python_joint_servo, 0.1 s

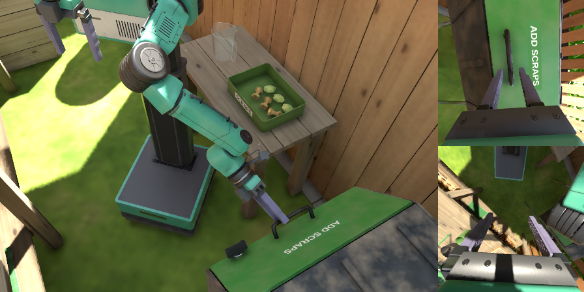R joints 127 17 -81 104 130 -99 94, 328 41 1262, 0 0 -100, 0 100 0, 80. L joints 87 -7 130 98 19 -25 142, 416 554 898, 33 78 -52, 39 39 83, 36. Torso joints 856. Camera 849 510 1756, -58 -16 -80, -27 96 0
right.servo_j([2.219, 0.295, -1.406, 1.820, 2.267, -1.722, 1.634])
right.gripper.move(0.080)
left.servo_j([1.518, -0.124, 2.264, 1.710, 0.337, -0.429, 2.486])
left.gripper.move(0.036)
torso.move(0.856)

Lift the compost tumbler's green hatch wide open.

right.servo_j([2.220, 0.296, -1.406, 1.822, 2.268, -1.722, 1.634])
left.servo_j([1.451, -0.081, 2.237, 1.628, 0.386, -0.406, 2.468])
